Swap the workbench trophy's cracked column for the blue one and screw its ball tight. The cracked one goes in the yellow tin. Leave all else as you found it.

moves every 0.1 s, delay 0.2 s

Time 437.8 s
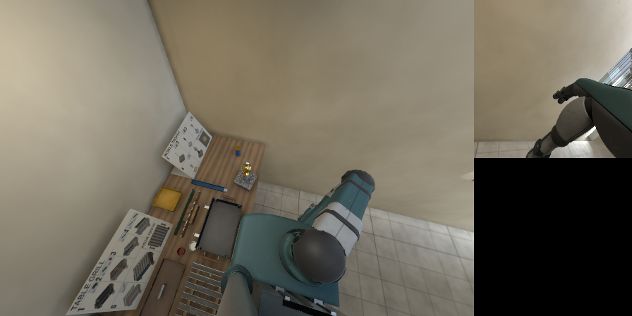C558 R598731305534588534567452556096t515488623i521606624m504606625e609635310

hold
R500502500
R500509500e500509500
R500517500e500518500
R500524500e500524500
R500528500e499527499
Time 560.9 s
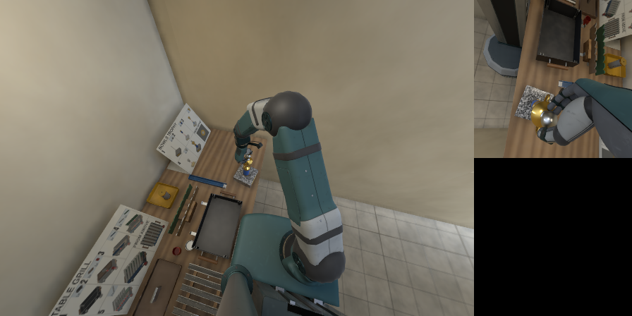C558 R514686371538580547450560438036t515521625i521573625m504573625e525558315

R505500500500463500500
R503500500499479500500
R501500500499492500500
hold
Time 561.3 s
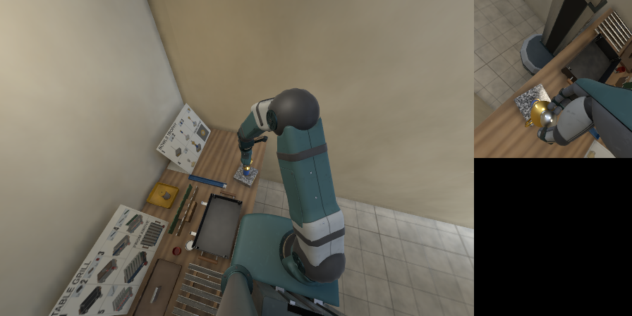C558 R515686371509580560489560421036t515521625i521573625m504573625e527556314

hold
Rt500506500i500496500m500495500
R500500500500501500500
R500500500500502500500i500496500m500495500
Rt501500500i500495500m500494500
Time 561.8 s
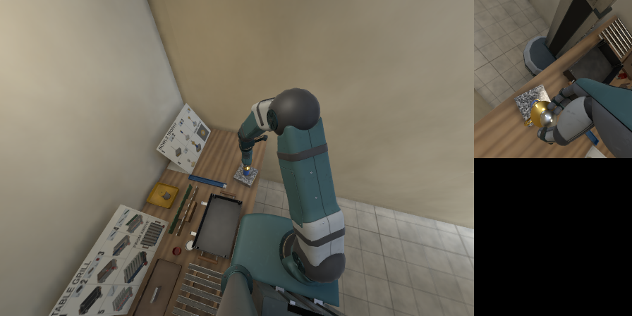C558 R515686371508580560490560421032t515524625i521571625m504571626e527556314

R500500499500501500500m500495500
R500500499500501500500i500495500m500499500
R500500500500502500500t501509498i500498499m500499499
R500500501500504500500t501518496i500494498m500497498
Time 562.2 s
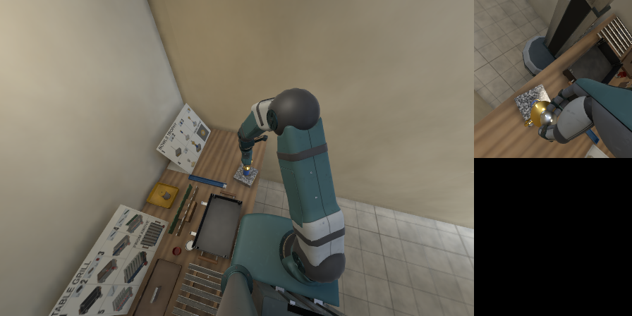C558 R515686371509580559488560421027t515524625i521567625m504565626e527556314

R499500501500514500500t501520494i500492497m500495497
R497500500500527500500t501515496i499493498m500495498
R495500501500541500500i499492498
R495500502500551500500t502516496i499491498m501494498
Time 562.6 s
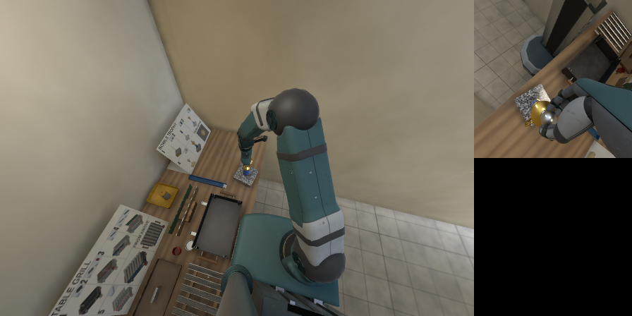C558 R514686372517580558477560423024t514527624i522566625m504566625e526557315

R494500503500556500500t502518495i500490497m501493498
R495500504500557500500t503519495i500489497
R496500505500558500500t503520494
R497500506501559500500
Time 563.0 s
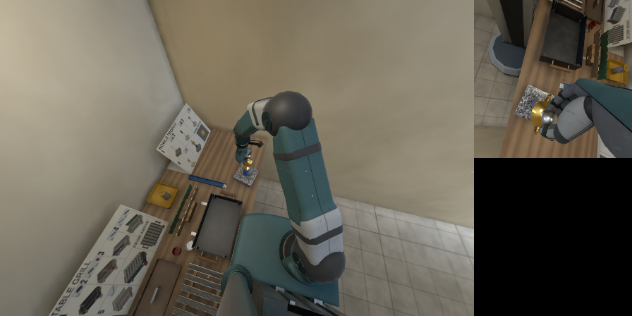C558 R514686372551580532433560457024t514527624i521566625m504566625e525560317

R499500507501561500500i499490497
R500500507500561500500
R502500506500561500500
R503500506501562500500
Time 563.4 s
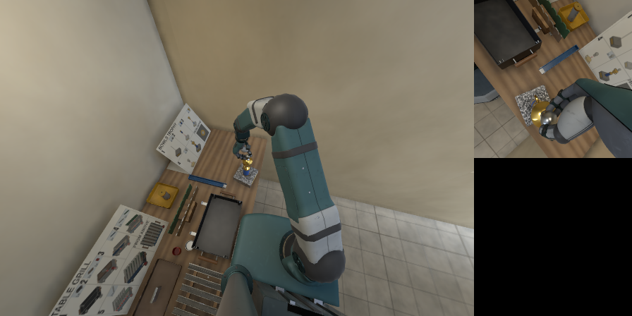C558 R513686372558580483423560522024t515527624i522566625m504565625e526564321

R504500505501562500500
R505500504500562500500
R506500503500562500500
R507500502501561500500
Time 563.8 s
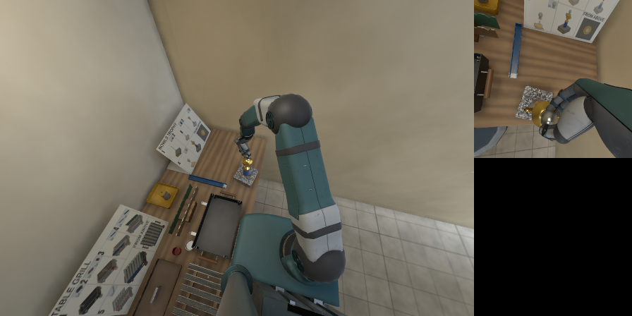C558 R513687373524580445468560573024t514527624i521566625m504566625e530564322

R507499500501560500500
R506500499500560500500
R506500497500560500500
R505500496500559500500
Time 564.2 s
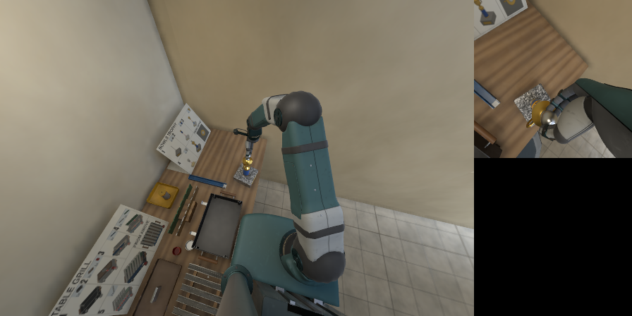C558 R514686373474580446535560572024t515527624i521566625m504566625e534561321

R504500495500557500500
R503500495500556500500
R502500494500556500500
R501500494500555500500
